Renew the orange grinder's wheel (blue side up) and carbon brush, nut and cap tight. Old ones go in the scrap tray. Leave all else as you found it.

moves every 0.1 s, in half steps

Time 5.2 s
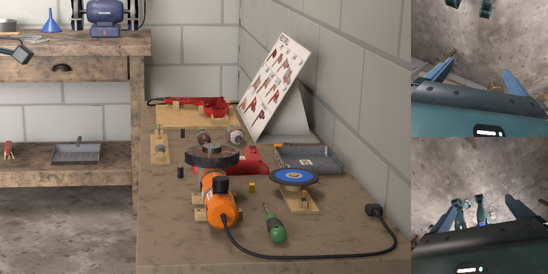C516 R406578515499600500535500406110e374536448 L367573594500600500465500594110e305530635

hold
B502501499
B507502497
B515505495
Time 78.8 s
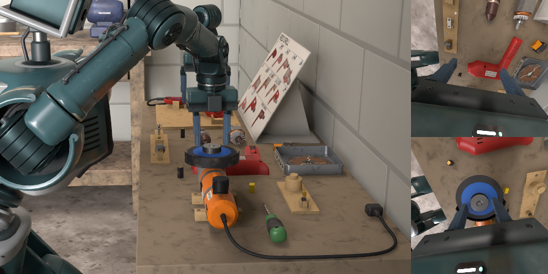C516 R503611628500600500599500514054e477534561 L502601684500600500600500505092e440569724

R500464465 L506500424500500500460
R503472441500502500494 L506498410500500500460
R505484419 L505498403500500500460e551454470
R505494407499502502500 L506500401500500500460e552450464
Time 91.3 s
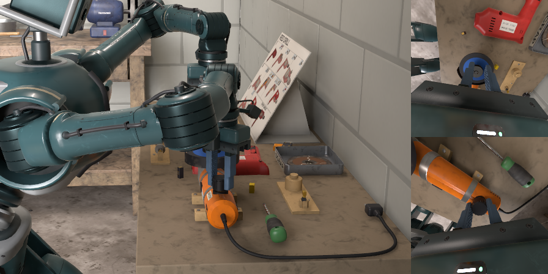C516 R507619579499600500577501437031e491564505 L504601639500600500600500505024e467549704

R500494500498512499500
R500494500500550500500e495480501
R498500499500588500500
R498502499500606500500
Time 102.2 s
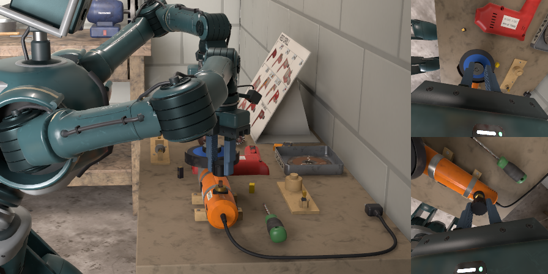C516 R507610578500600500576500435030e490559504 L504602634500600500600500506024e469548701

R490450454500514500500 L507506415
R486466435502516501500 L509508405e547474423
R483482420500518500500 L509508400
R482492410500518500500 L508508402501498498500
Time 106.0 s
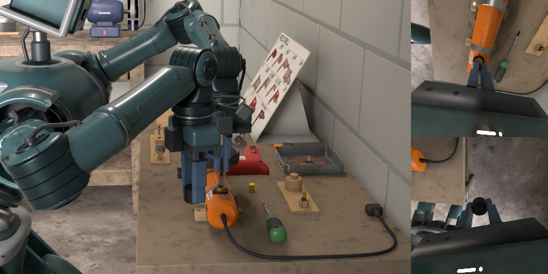C516 R494601517500600500539500408030e448571463 L508611579500600500600500508006e490544652

L537482562e496500553
L546494579e497506563
L550498587e495510567
L552500588e492514563
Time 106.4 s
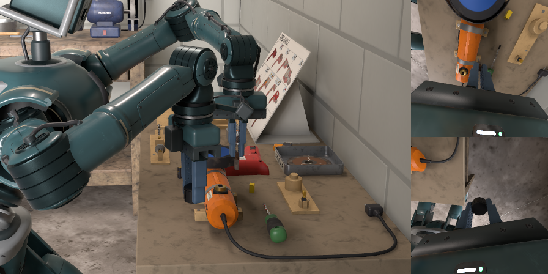C516 R494601517500600500539500408030e447571463 L518608595500600500600500508006e489545665

L552500588500500500500e491514558
L552500588e490516555
L552500588e489516549
L552502588e490516543
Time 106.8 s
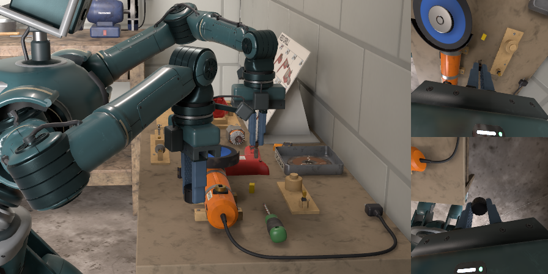C516 R494601517500600500539500408030e447571463 L530608614500600500600500508006e487549677

L552500588e492516537
L552500588500500500500e492516533
L550500587e492516528
L550504587e495518523
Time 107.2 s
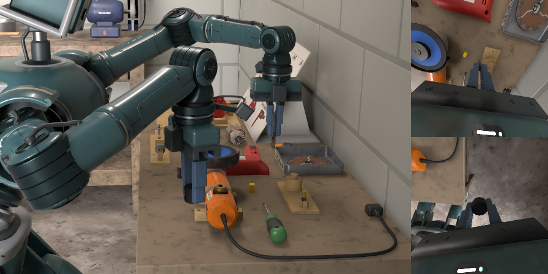C516 R494601517500600500539500408030e447571463 L542608634500600500600500508006e485553685

L550508587e497516517
L549516581e501518510
L544526574e505522508
L535538558
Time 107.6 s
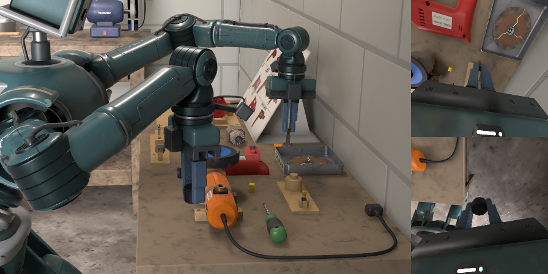C516 R494601517500600500539500408030e447571463 L553612652499600500600501508006e486557687

L526544542
L515544525
L509538512
L502524504
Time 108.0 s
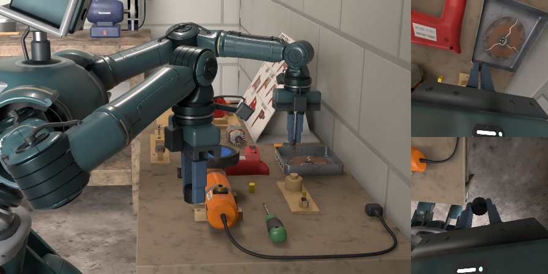C516 R494601517500600500539500408030e447571463 L557621659500600500600500508006e487563688

L500508500
hold
hold
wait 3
L503514499
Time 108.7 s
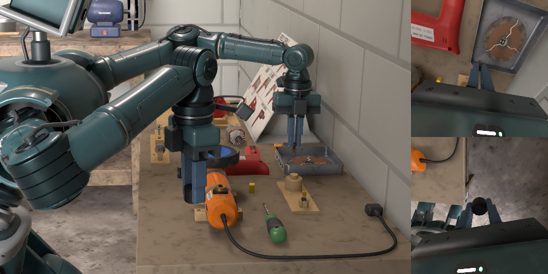C516 R494601517500600500539500408030e447571463 L557622659500600500600500508006e487563688

L505528499
L504536498
L501536498
L500530500e503508499
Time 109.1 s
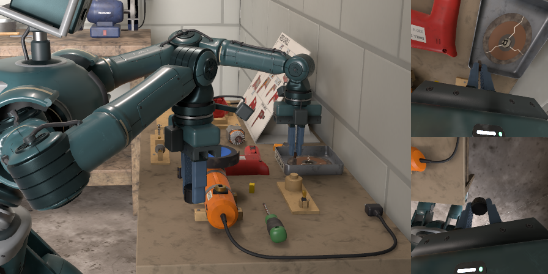C516 R494601517500600500539500408030e447571463 L557629658500600500600500508006e488567688

L500520500e500502500
L500510500
hold
hold
